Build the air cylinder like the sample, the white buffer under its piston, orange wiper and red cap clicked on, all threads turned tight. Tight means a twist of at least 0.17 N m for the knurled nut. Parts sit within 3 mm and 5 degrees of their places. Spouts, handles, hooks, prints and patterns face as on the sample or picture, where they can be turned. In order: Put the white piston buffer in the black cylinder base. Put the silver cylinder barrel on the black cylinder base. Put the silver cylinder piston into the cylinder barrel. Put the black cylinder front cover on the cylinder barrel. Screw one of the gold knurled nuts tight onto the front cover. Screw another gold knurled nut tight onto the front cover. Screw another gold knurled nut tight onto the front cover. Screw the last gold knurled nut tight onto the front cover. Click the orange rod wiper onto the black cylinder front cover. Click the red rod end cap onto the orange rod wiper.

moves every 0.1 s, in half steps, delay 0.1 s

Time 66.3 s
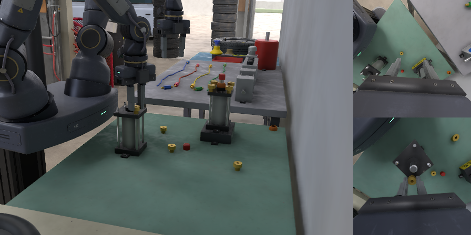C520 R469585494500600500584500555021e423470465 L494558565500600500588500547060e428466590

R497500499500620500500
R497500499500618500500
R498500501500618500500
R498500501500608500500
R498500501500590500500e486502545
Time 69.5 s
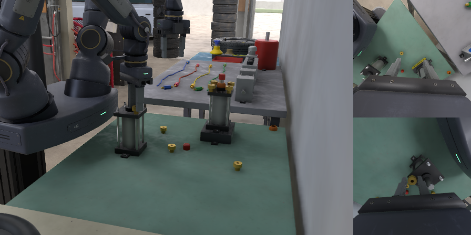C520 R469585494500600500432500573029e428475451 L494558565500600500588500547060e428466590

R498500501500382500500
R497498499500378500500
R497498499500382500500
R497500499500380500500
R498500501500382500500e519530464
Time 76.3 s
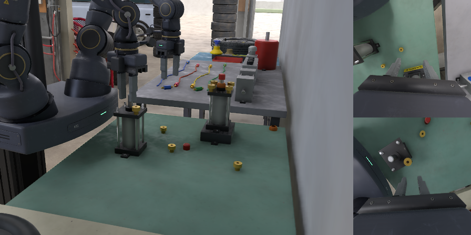C520 R463574482500600501582500443030e407464470 L492577556499600500550500587056e440467588

R452466406498432501500 L485598460499396498500e592512435
R450466402498430501500 L485600458500394500500e597518407
R448464394500424500500 L486604459500404500500e600530391
R448464391500422500500 L487600464499422498500
R448464394498426501500 L490576474499452498500
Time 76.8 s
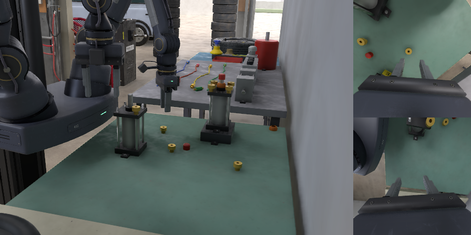C520 R449564452500600501599499513060e382465445 L488607544499600500456500590041e471475563

R448464394498428501500 L494550485
R449468400498442501500 L497526495499496498500
R455474411498464501500
R466486432498482501500 L500498500500500500500
R481496458 L500498500
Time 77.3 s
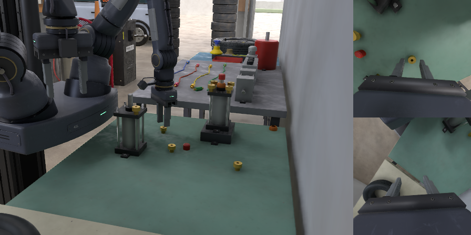C520 R437557429500600501585499553060e366469440 L487614542500600500449500586041e476479554

R491500480
hold
hold
hold
hold
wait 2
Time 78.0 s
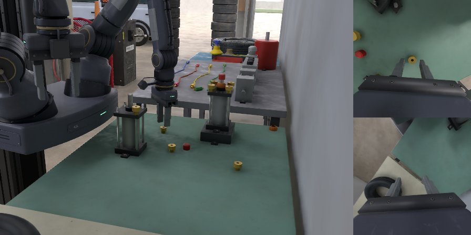C520 R436557425500600500584500554060e365469440 L487614542500600500449500586041e476479554

R499498503
hold
R499498503
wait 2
L498514501
L498526501
L499526503
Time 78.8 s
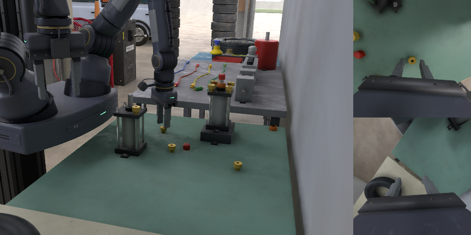C520 R436557425500600500584500554060e365469440 L487616542500600500449500586041e477480553

L499520503
hold
L498502501
hold
L498498501500500500460
hold
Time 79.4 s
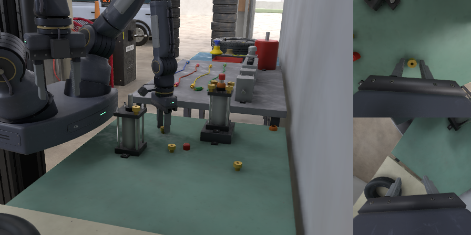C520 R436557425500600500584500554060e365469440 L487620542500600500449500586041e481484549

hold
hold
hold
hold
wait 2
L493478495500496500500
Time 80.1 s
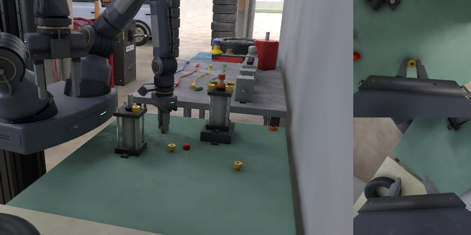C520 R436557425500600500584500554060e365469440 L487620542500600500449500586023e481484550

L484452484500486500500
L465428467499452498500
L449416450499420498500
L440412442500404500500e384440498
L438412438501398502500e383448508
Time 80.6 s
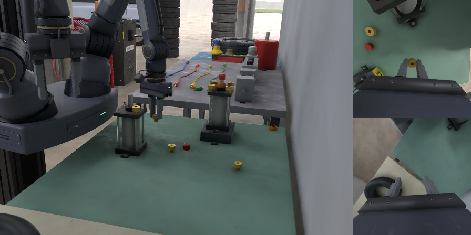C520 R436557425500600500584500554060e365469440 L479604534501600500418501557023e465472550

L438416438498398501500
L437416437498400501500
L439422440500416500500
L446430445500438500500e422490521
L458452457500464500500e439496506
